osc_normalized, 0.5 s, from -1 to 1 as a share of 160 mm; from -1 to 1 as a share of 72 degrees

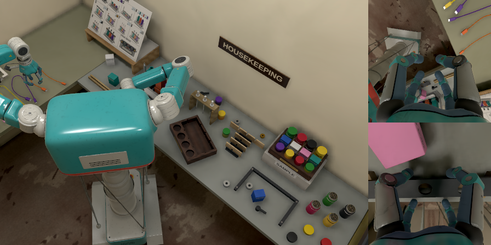R 299 -121 22, 0 0 -100, -100 9 0, 79, tips 0 -47 123, 47 0 123, 0 46 123, -47 0 123. L 369 321 270, -1 -1 -100, 60 80 -1, 35, tips 0 24 123, 24 0 123, 0 -24 123, -24 0 123. Base. Camera -813 -174 1545, 55 -12 -83, -16 -99 4

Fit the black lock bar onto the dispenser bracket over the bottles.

[-0.022, -0.016, 0.190, 0.000, 0.000, 0.000, -0.27, 0.000, 0.000, 0.000, 0.000, 0.000, 0.000, 0.000, 0.000, 0.000, 0.000, 0.000, 0.000, 0.000, 0.000, 0.000, 0.000, 0.000, 0.000, 0.45, 0.000, 0.000, 0.000, 0.000, 0.000, 0.000, 0.000, 0.000, 0.000, 0.000, 0.000, 0.000, 0.000, 0.000, 0.000]
